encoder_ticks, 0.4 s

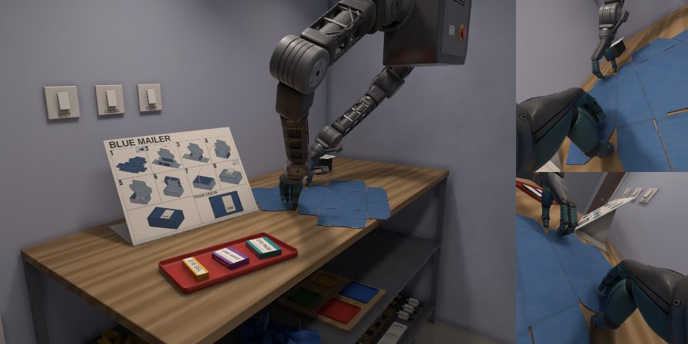R joints 46 31 -100 84 14 -12 41, 432 2 801, 11 17 -98, 48 85 20, 45, tips 13 16 124, 21 76 125, 4 76 125, -12 77 122. L joints 13 66 -77 106 -56 -13 101, 314 224 802, 16 -13 -98, -71 67 -21, 45, tips 14 -16 124, 21 -76 125, 4 -76 125, -12 -77 122. Torso joints 508. Base. Camera -396 1251 1194, 62 -75 -23, -77 -64 -2
2575,2398,908,3009,2202,1913,2518,45,13,16,124,21,76,125,4,76,125,-12,77,122,2195,2798,1166,3258,1408,1897,3197,45,14,-16,124,21,-76,125,4,-76,125,-12,-77,122,508,0,0,2048

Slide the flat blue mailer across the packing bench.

2533,2384,940,3021,2171,1882,2516,44,16,17,124,21,77,125,4,76,125,-12,77,122,2242,2767,1114,3261,1497,1865,3117,43,16,-19,124,21,-76,125,4,-76,125,-12,-77,122,507,0,0,2048
